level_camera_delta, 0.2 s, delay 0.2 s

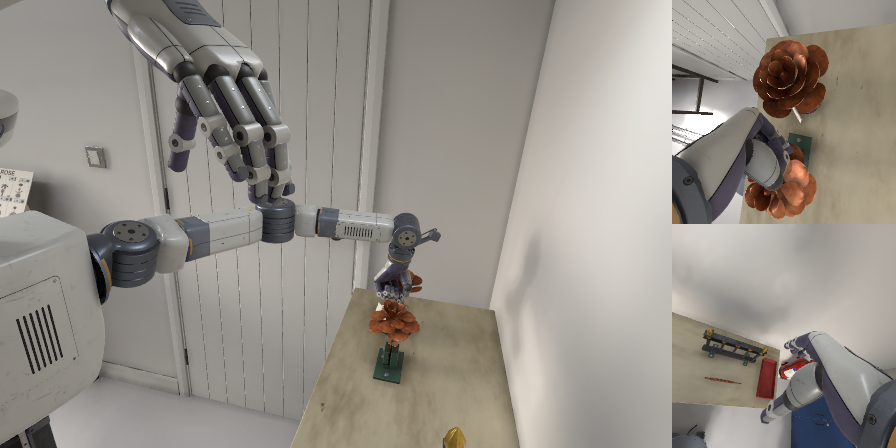R -90 95 340, 0 100 0, 86 0 -52, 96, tips 15 -12 123, 21 106 124, 4 106 125, -13 107 122, -28 104 102. L 199 614 931, 22 89 -41, 43 -47 -77, 0, tips 21 -44 80, 18 -46 124, 6 -44 74, -10 -40 66, -22 -39 60. Base. Camera 1620, 2 38 92, 100 -4 0

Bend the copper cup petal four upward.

R499499499500500500500 L500483484496533498500t500499500i500499500m500500500r500500500l500500500 B500500500
